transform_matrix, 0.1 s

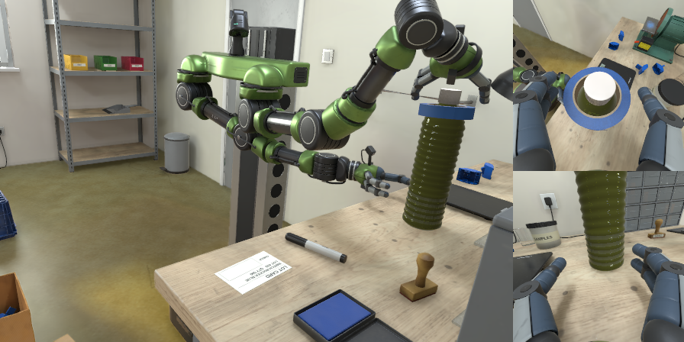R -6 722 213, 18 98 3, 98 -18 0, 96, tips 0 -57 145, 12 56 146, -12 56 146. L 32 815 470, -74 -31 -60, -39 92 0, 118, tips 0 68 146, 12 -67 147, -12 -67 147. Camera 889 1208 550, -60 -73 -32, -78 62 6
right matrix: -0.002 0.983 0.181 -0.006 -0.034 -0.181 0.983 0.722 0.999 -0.004 0.033 0.213; gripper: 0.096; thumb: 0.000 -0.057 0.145; index: 0.012 0.056 0.146; middle: -0.012 0.056 0.146
left matrix: -0.552 -0.393 -0.735 0.032 -0.236 0.919 -0.315 0.815 0.800 0.000 -0.600 0.470; gripper: 0.118; thumb: 0.000 0.068 0.146; index: 0.012 -0.067 0.147; middle: -0.012 -0.067 0.147

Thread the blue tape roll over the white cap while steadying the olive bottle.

right matrix: -0.002 0.983 0.181 -0.006 -0.034 -0.181 0.983 0.722 0.999 -0.004 0.034 0.213
left matrix: -0.552 -0.393 -0.736 0.032 -0.237 0.919 -0.314 0.815 0.800 0.001 -0.600 0.470; gripper: 0.096; thumb: 0.000 0.057 0.146; index: 0.012 -0.057 0.147; middle: -0.012 -0.056 0.147
